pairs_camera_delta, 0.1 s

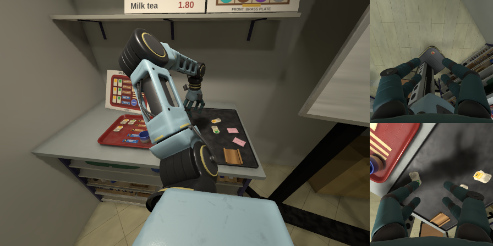R 46 -63 688, -1 80 60, 82 -34 47, 46, tips 19 -31 131, 19 31 131, -19 31 131, -19 -31 131. L -247 404 -132, 0 80 60, -63 -47 62, 40, tips 19 28 131, 19 -28 131, -19 -28 131, -19 28 131. Base. Head -83 37. Camera 1315, 0 -80 -60

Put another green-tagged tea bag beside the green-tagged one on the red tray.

R: position x=+79 y=-2 z=+8 rotation rx=-0.1 ry=+9.5 rz=+6.5 grip=+1 index index_x=+0 index_y=+0 index_z=+0 middle middle_x=+0 middle_y=+0 middle_z=+0 ring ring_x=+0 ring_y=+0 ring_z=+0 | L: position x=+0 y=+0 z=+0 rotation rx=-0.1 ry=-0.1 rz=+0.1 grip=+1 thumb thumb_x=+0 thumb_y=+0 thumb_z=+0 index index_x=+0 index_y=+0 index_z=+1 middle middle_x=+0 middle_y=+0 middle_z=+1 ring ring_x=+0 ring_y=+0 ring_z=+1
